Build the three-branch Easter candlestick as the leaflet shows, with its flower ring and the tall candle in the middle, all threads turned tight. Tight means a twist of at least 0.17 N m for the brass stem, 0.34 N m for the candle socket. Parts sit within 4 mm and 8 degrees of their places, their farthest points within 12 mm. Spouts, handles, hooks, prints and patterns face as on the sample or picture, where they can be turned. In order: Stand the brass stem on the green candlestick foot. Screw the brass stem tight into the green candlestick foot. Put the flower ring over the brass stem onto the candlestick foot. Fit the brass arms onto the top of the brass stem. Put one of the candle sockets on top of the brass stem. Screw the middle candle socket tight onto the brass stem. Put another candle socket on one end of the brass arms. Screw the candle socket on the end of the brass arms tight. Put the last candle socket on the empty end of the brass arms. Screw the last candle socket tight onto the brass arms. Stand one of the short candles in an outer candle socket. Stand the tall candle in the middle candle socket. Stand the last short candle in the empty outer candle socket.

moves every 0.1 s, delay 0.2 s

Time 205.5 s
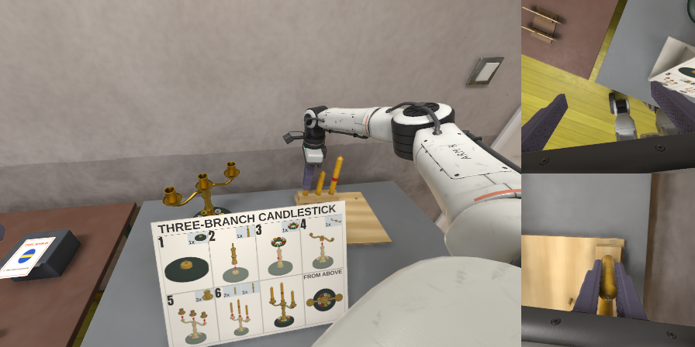C536 R541629404500600500505500600019e570542338 L404557282500600500579500562128e391502209 E462537

R470459487
R460461483
R456464481
R455466480500499500500
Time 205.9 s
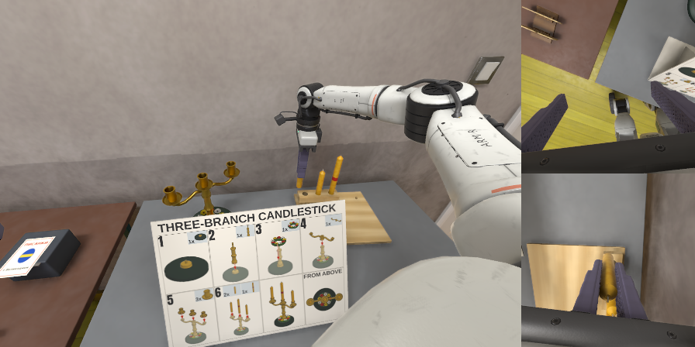C536 R529610399500600500505500600019e571533337 L404557282500600500579500562128e391502209 E462537

R453468479
R452470479499499501500
R451471479
R450472479500499500500
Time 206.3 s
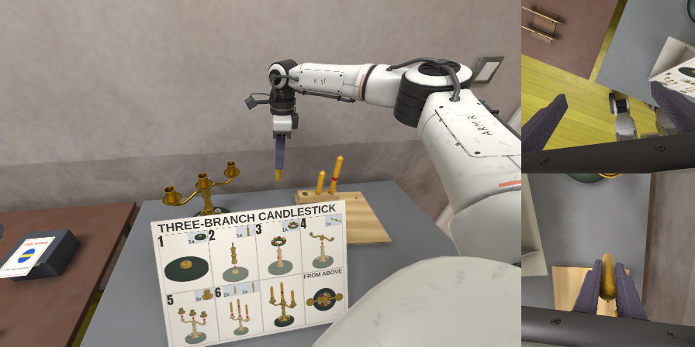C536 R508596390500600500504500600019e563526338 L404557282500600500579500562128e391502209 E462537

R450474478500499500500
R450474478500499500500
R450476478500499500500e461485495
R449477478500499501500e458486493
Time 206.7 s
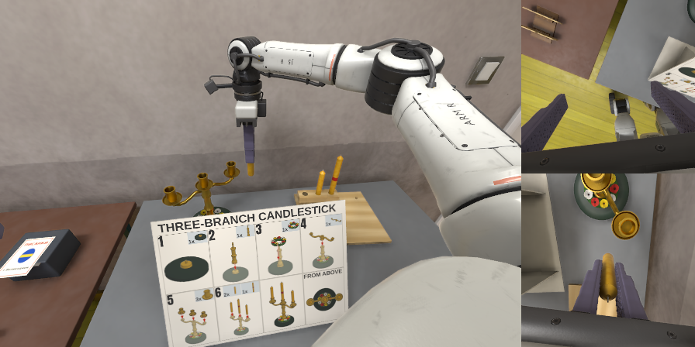C536 R486584380501600500502500600019e548521338 L404557282500600500579500562128e391502209 E462537

R448479478500499501500
R447481477500499500500
R447485477500498500500
R447490477
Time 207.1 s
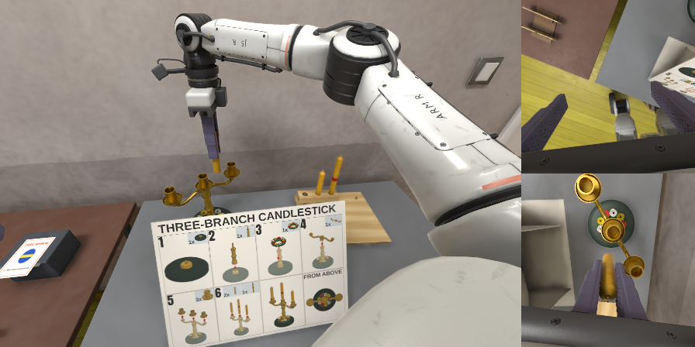C536 R463575370501600500501500600019e527516333 L404557282500600500579500562128e391502209 E462537

R451499478
R458509482
R473515489500499501500
R487518495
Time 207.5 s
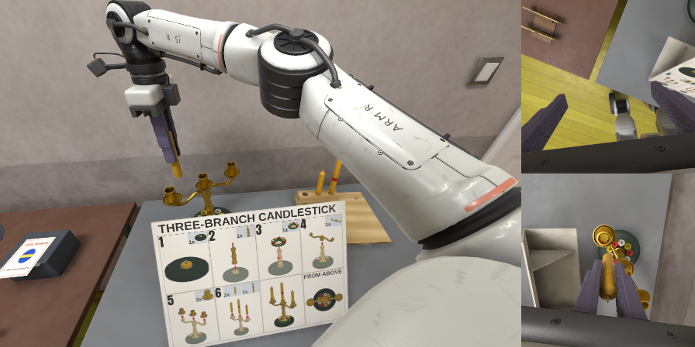C536 R442574360501600500499500600019e505519322 L404557282500600500579500562128e391502209 E462537

R496511500
hold
R500500500
hold
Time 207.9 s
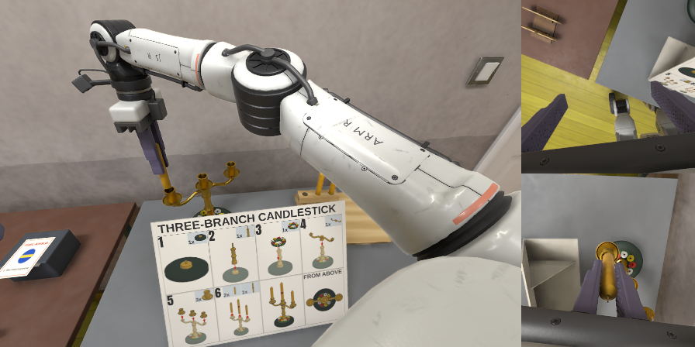C536 R438579359500600499498501600019e502522321 L404557282500600500579500562128e391502209 E462537

hold
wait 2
R501500500
R502502499
R502503499
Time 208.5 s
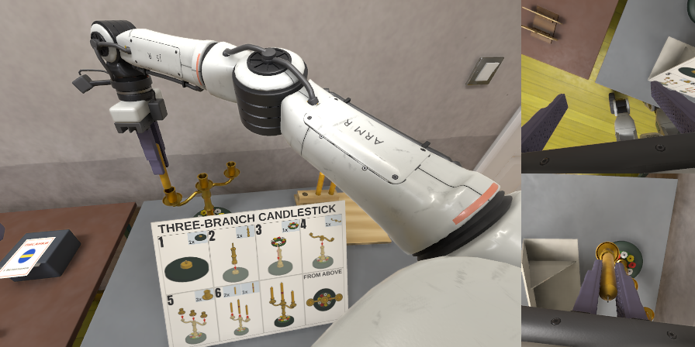C536 R438579359500600499498501600019e503522321 L404557282500600500579500562128e391502209 E462537

R501504500
R500505500
R500505500
R500505500
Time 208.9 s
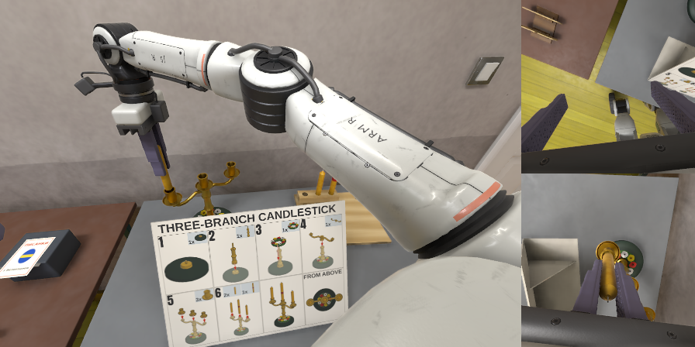C536 R439581359500600499498500600019e504522323 L404557282500600500579500562128e391502209 E462537

R500505500
R500505500
R500505500
R500506500
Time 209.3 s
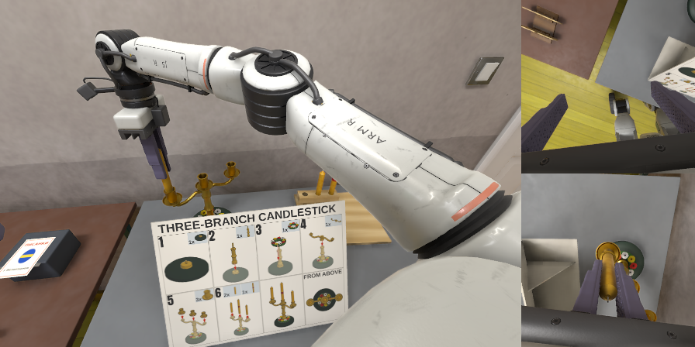C536 R439583359500600499498501600019e505523323 L404557282500600500579500562128e391502209 E462537

R500508500
R500509500
hold
hold
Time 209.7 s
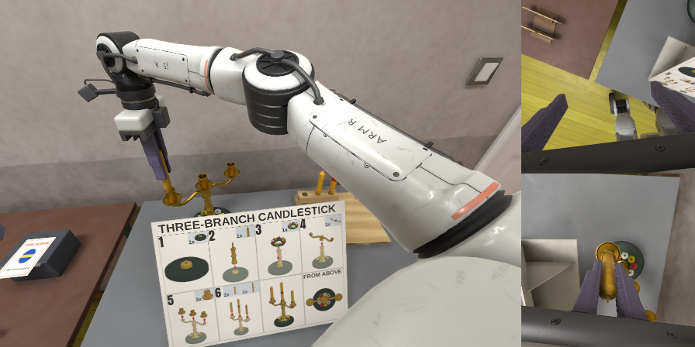C536 R439583359499600500499500600019e505523324 L404557282500600500579500562128e391502209 E462537

hold
R500505500
R500506500
R500508500
R499509500
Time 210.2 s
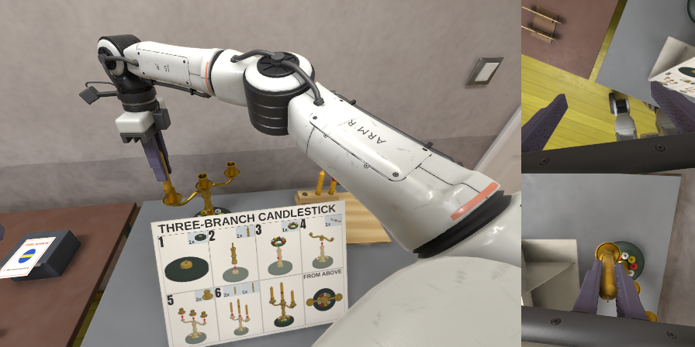C536 R439584359500600500499500600019e505524324 L404557282500600500579500562128e391502209 E462537

R499510500
R500510500
R500509500
R500509500
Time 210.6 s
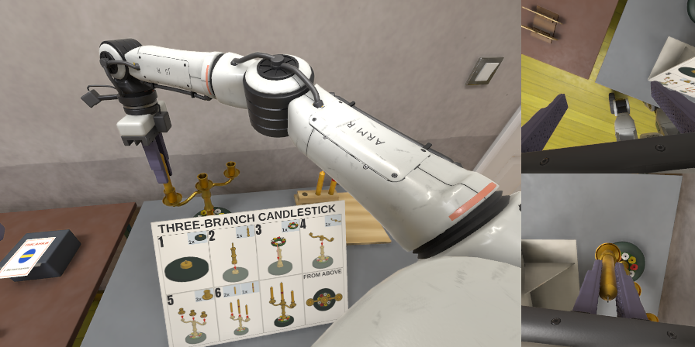C536 R439586359500600500499500600019e506525324 L404557282500600500579500562128e391502209 E462537

R500509500
R500511500
R500513500
hold
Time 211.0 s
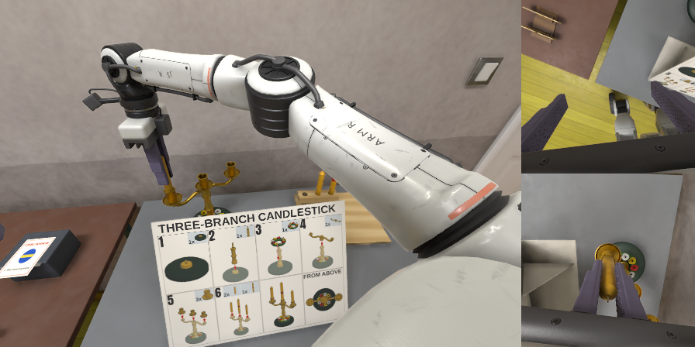C536 R439587359500600500499500600019e506525325 L404557282500600500579500562128e391502210 E462537

hold
R499510500
R499508500499500499517
R500505500
R500502500
hold
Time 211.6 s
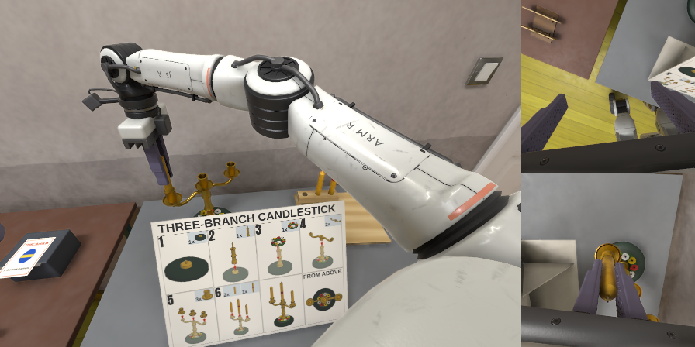C536 R439587359500600500499500600019e505525324 L404557282500600500579500562128e391502209 E462537

hold
hold
hold
hold
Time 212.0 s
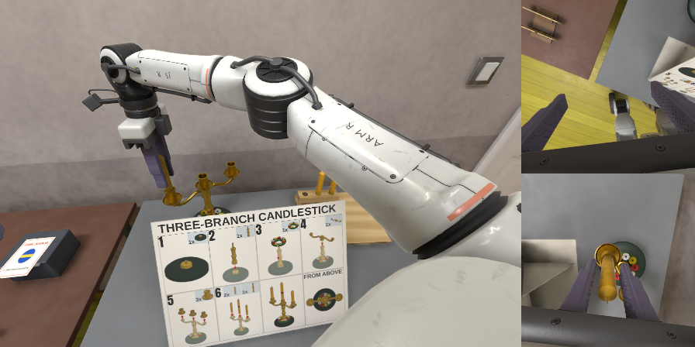C536 R439588359500600499499501600036e505525324 L404557282500600500579500562128e391502209 E462537

hold
R500489500
R500477500
R500463500
R501454501
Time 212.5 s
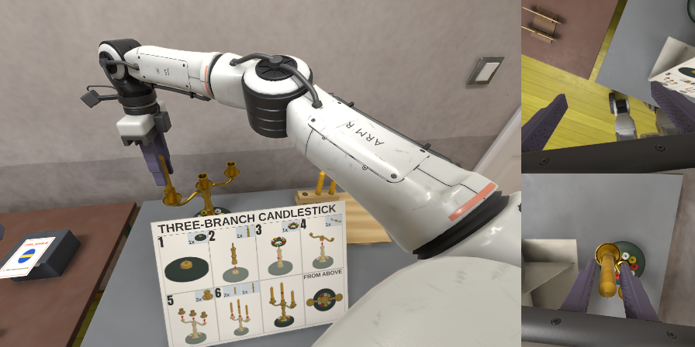C536 R439583358500600499499501600036e504523323 L404557282500600500579500562128e391502209 E462537

R510453503
R521459507
R533475513
R539492515
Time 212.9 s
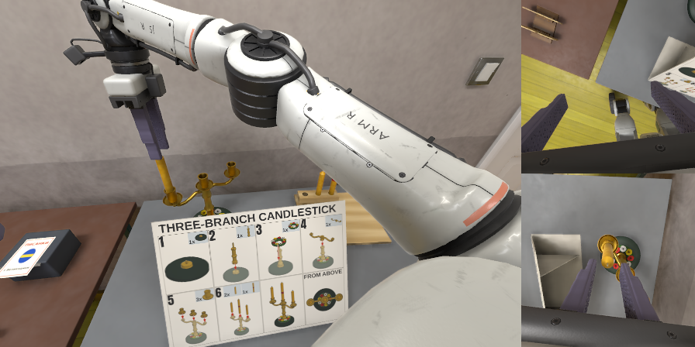C536 R444563360500600500499500600036e503515319 L404557282500600500579500562128e391502209 E462537

R543500516500500500500
R548503517
R554505519
R557507521e554499513
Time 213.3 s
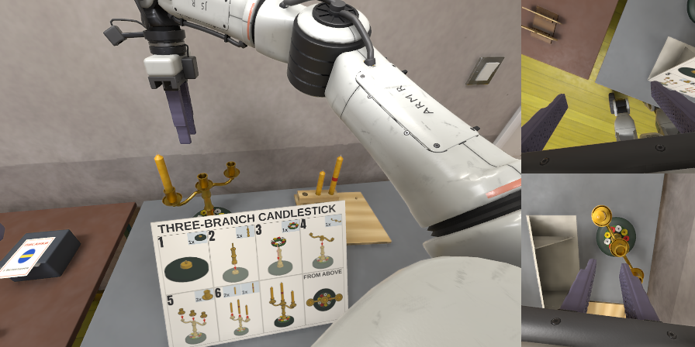C536 R463561367500600500498500600036e526511330 L404557282500600500579500562128e391502209 E462537

R557509521
R556510520
R556511520
R555512520
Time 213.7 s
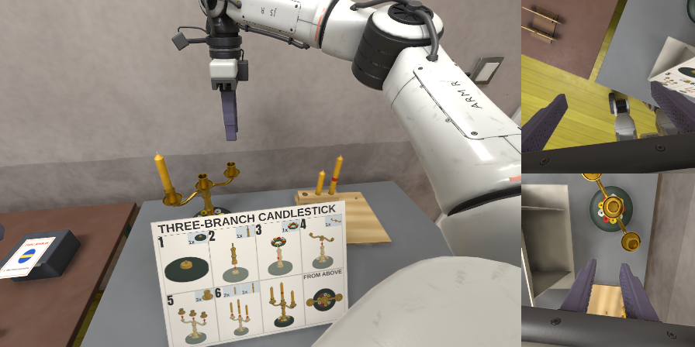C536 R488565377500600500499500600036e549513335 L404557282500600500579500562128e391502209 E462537

R555512521
R555513520
R555514520
R555515520
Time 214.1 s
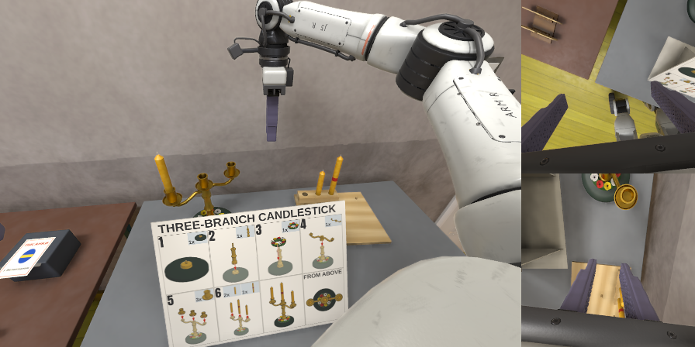C536 R512571386500600500498500600036e566518335 L404557282500600500579500562128e391502209 E462537

R555516520
R554517520
R553518520
R553520520
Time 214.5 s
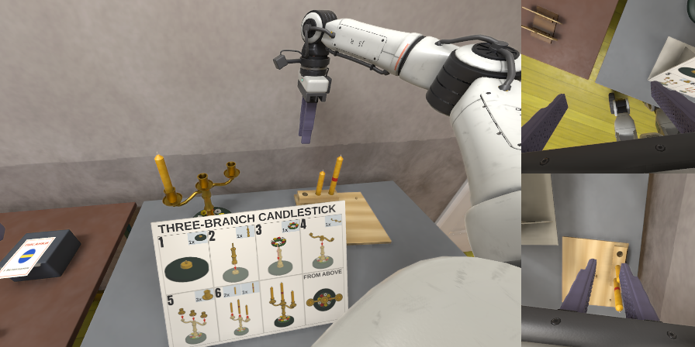C536 R537578395500600500498500600036e578523333 L404557282500600500579500562128e391502209 E462537

R551522519e510507497
R546523517
R538522514
R525521509
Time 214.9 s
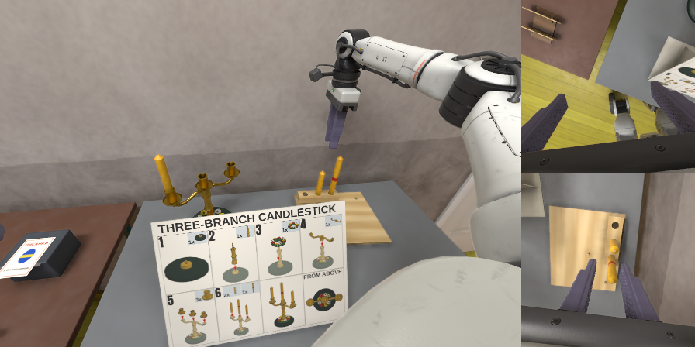C536 R559587403500600499498501600036e582527332 L404557282500600500579500562128e391502209 E462537

R513516505
R505508503
R501502501
hold
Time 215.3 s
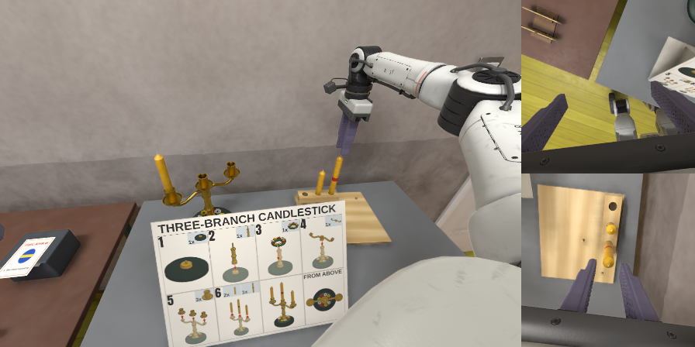C536 R567594406500600500499500600036e582530332 L404557282500600500579500562128e391502209 E462537

hold
R500505500
R500512500
R500520500
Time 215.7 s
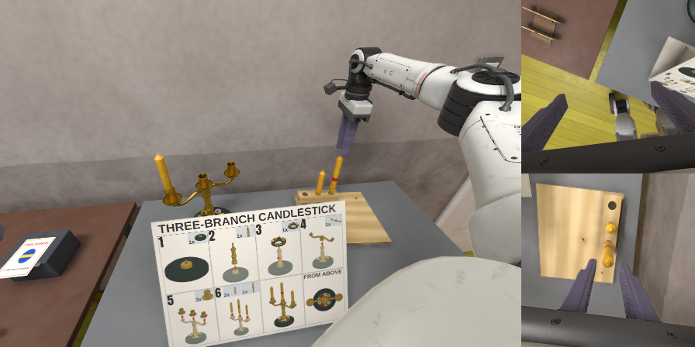C536 R567595406500600500499500600036e583530332 L404557282500600500579500562128e391502209 E462537

R500526500
R500531500
R500534500
R500532500
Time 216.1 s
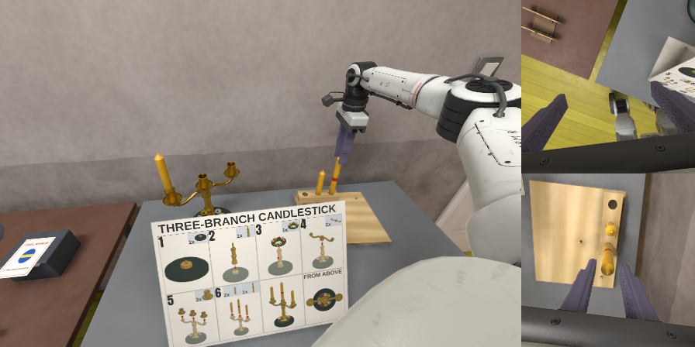C536 R567606406500600500499500600036e583534333 L404557282500600500579500562128e391502209 E462537

R500527500
R500519500
R500512500
R499506500
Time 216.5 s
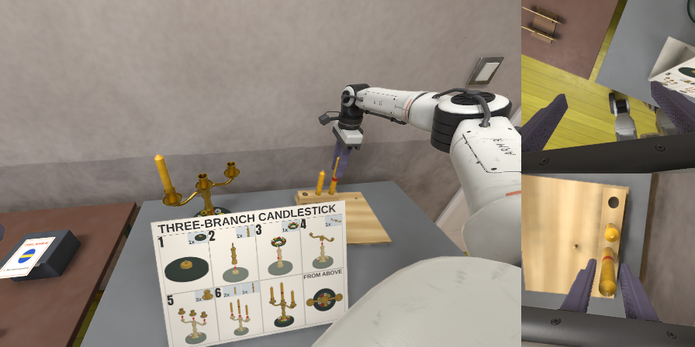C536 R567618406500600500499500600036e582539333 L404557282500600500579500562128e391502209 E462537

hold
R500500500
R501500500500500500464
hold
R500500500
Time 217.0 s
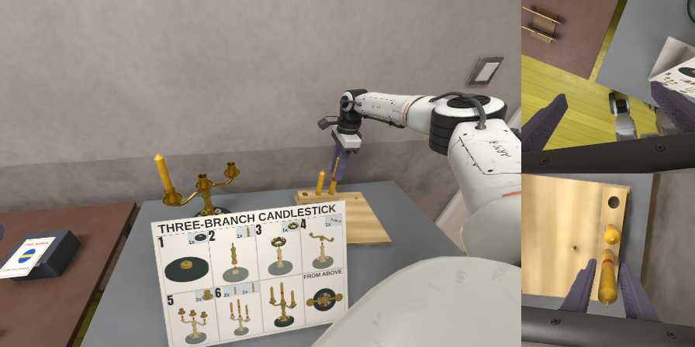C536 R566620406500600500499500600036e582539333 L404557282500600500579500562128e391502209 E462537

hold
hold
hold
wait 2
R500489500
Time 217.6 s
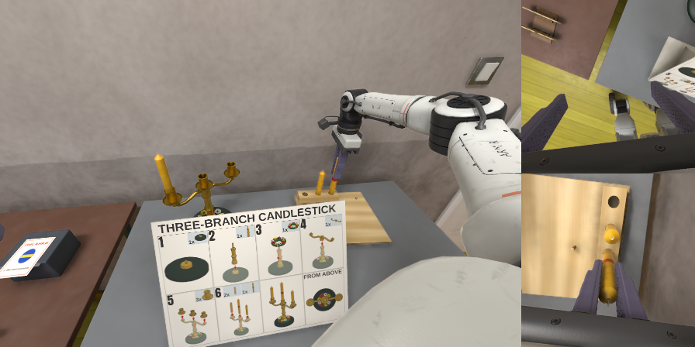C536 R567620406500600500499500600019e582539333 L404557282500600500579500562128e391502209 E462537

R499477498
R493467489
R485462479
R477462468
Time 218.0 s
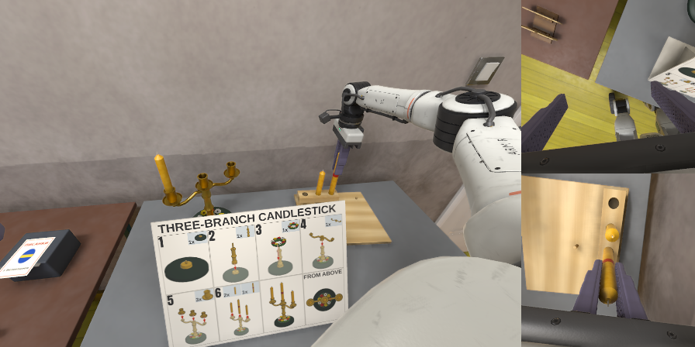C536 R565611404500600500499500600019e586536331 L404557282500600500579500562128e391502209 E462537

R468466461
R462470460e512493491
R459472462e503492497
R455473464e495490502
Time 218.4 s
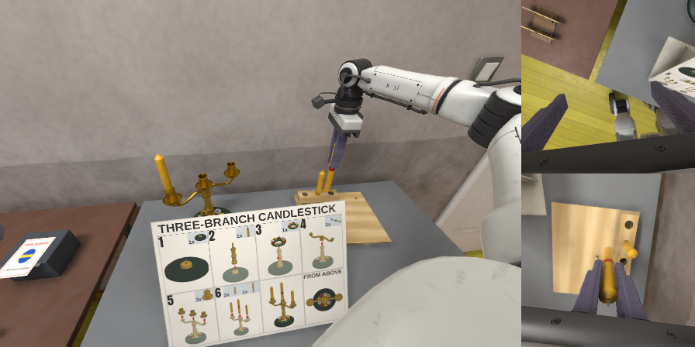C536 R552596388500600501499499600019e594533326 L404557282500600500579500562128e391502209 E462537

R452473467e488488506
R450474471e481484509
R447475475
R445476479
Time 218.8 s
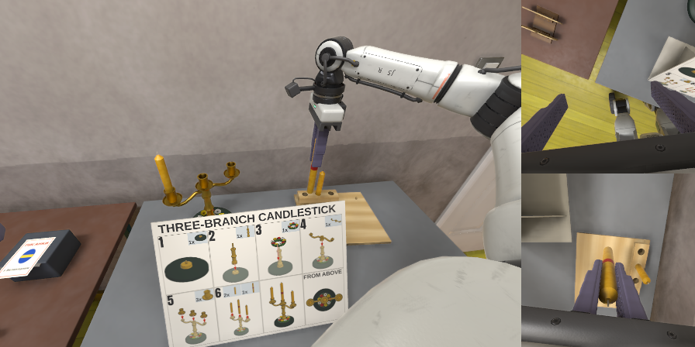C536 R532584374501600501499499600019e590527328 L404557282500600500579500562128e391502209 E462537

R444477483
R443478488
R441479492
R440480497e446480505
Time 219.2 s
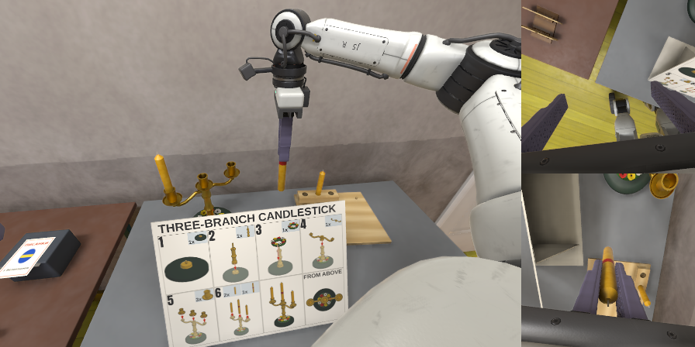C536 R507573366501600500499500600019e573519334 L404557282500600500579500562128e391502209 E462537

R440482502
R440484507
R441488511
R450493513
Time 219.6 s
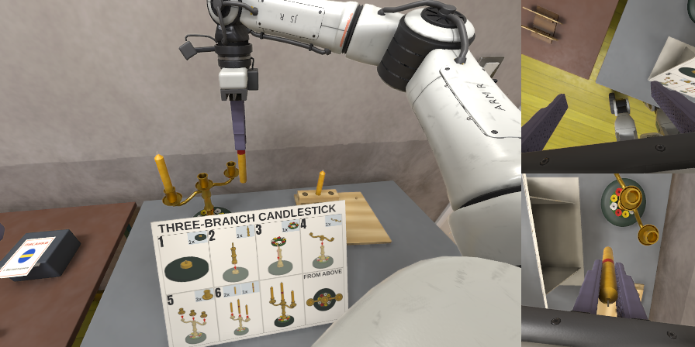C536 R481565366501600499499501600019e546512334 L404557282500600500579500562128e391502209 E462537

R459497514
R468501514
R476506512
R485509509
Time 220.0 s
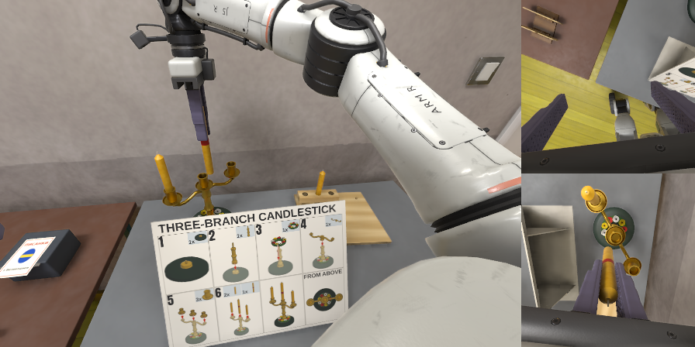C536 R461563372500600499499501600019e519514328 L404557282500600500579500562128e391502209 E462537

R494506505
hold
hold
R500499500
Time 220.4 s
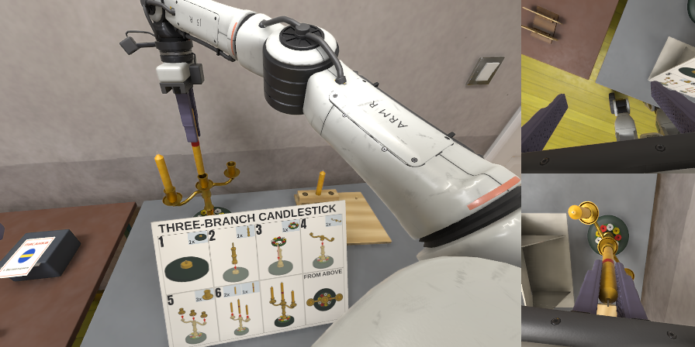C536 R457566374500600500499500600019e511517325 L404557282500600500579500562128e391502209 E462537

hold
hold
R500500500
R501502499
R501504498
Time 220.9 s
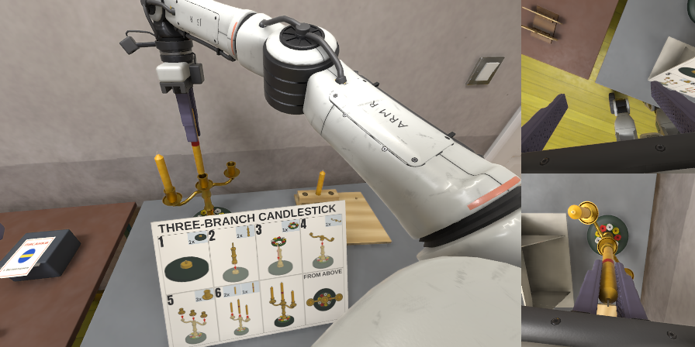C536 R457565374500600500499500600019e511517325 L404557282500600500579500562128e391502209 E462537

R501504499
R500505500
R500505500
R500505500
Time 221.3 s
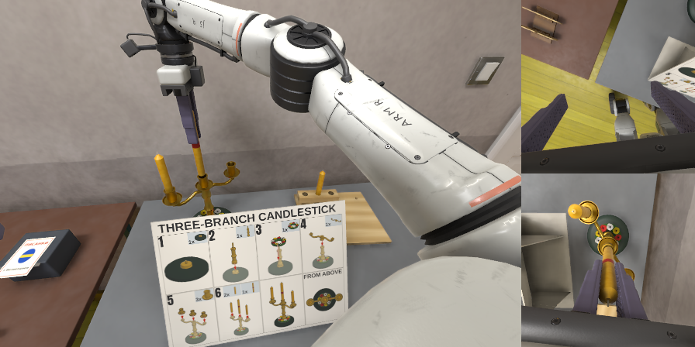C536 R457567374500600500499500600019e513517327 L404557282500600500579500562128e391502209 E462537

R500504500
R500505500
R500505500
R500505500
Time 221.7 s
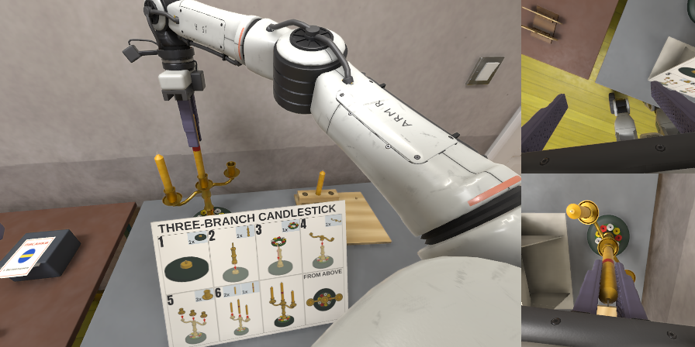C536 R457569374500600500499500600019e515517328 L404557282500600500579500562128e391502209 E462537

R500507500
R500508500
hold
hold
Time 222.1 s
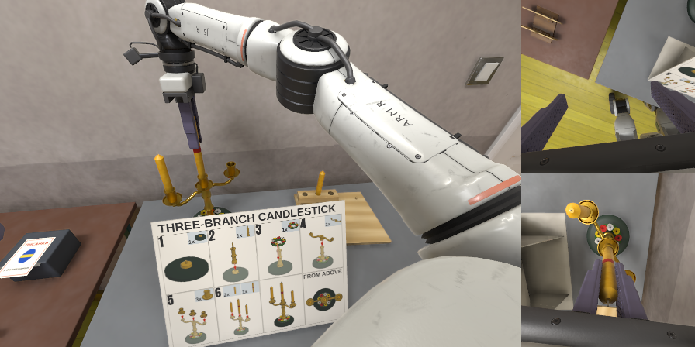C536 R458570374500600500499500600019e516518328 L404557282500600500579500562128e391502209 E462537

hold
R499505500
R499507501
R500509500
R500509500
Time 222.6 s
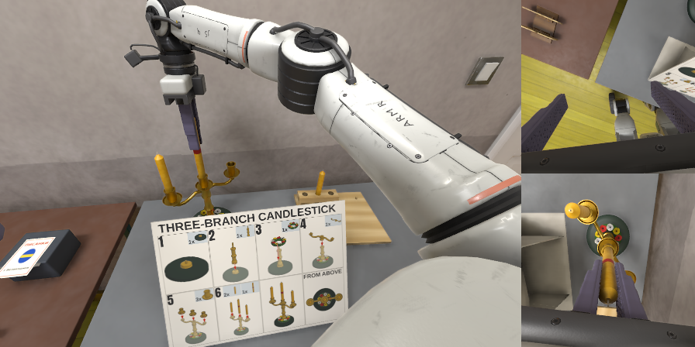C536 R458571374500600500499500600019e515518328 L404557282500600500579500562128e391502209 E462537

R500509501
R499510500
R499510500
R500510500
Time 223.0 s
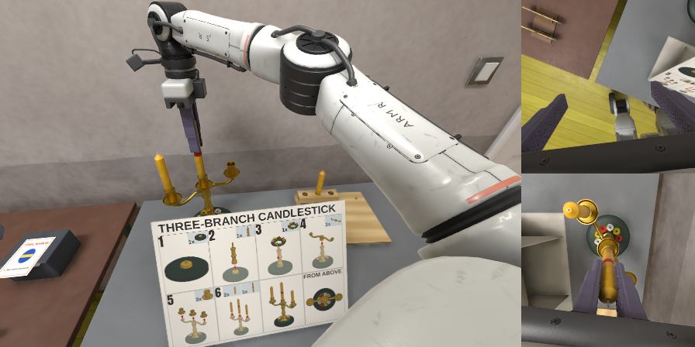C536 R458573374500600500499500600019e517519329 L404557282500600500579500562128e391502209 E462537

R500511500
R499513501
R499515501
R499517501
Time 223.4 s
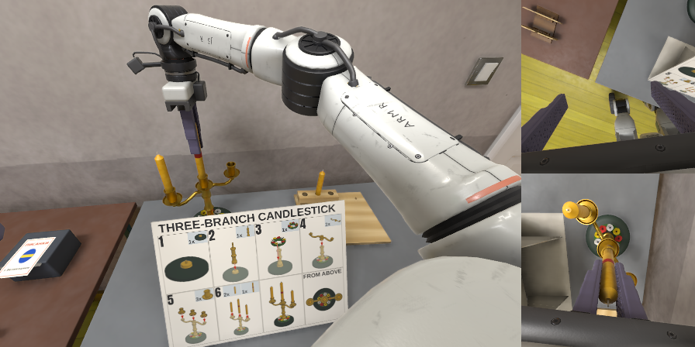C536 R457574374500600500499500600019e517519330 L404557282500600500579500562128e391502210 E462537

R499519501
hold
hold
R499515501
R499510501499500500517
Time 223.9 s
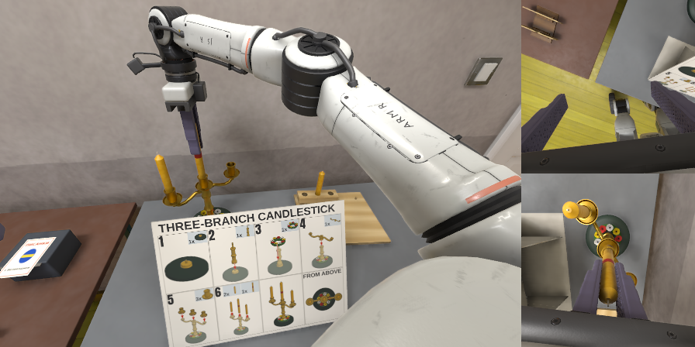C536 R457574374500600501499499600019e517519330 L404557282500600500579500562128e391502210 E462537

R499506501
R499502501
hold
R500501500
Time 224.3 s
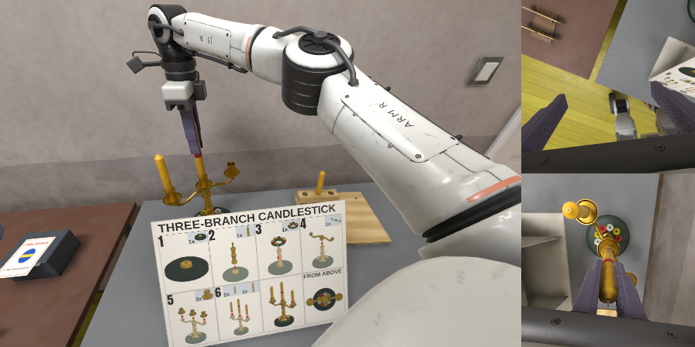C536 R458574374500600500499500600025e517519329 L404557282500600500579500562128e391502209 E462537

hold
hold
hold
hold
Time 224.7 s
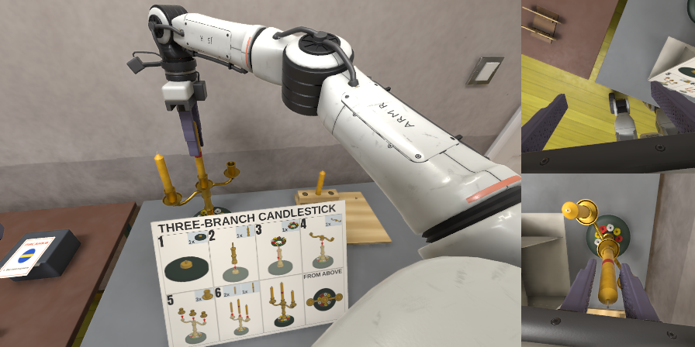C536 R458574373500600500499500600036e517519330 L404557282500600500579500562128e391502209 E462537

R510498501
R522496501
R535495503
R545496506
R553502510
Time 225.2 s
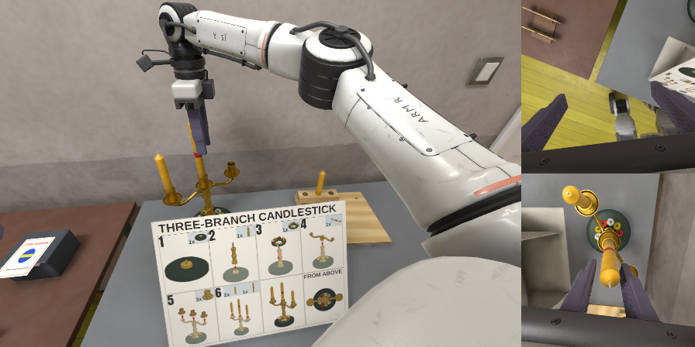C536 R467573374500600500499500600036e529517333 L404557282500600500579500562128e391502209 E462537

R556509514
R556513517
R555515519e541506501
R554517520
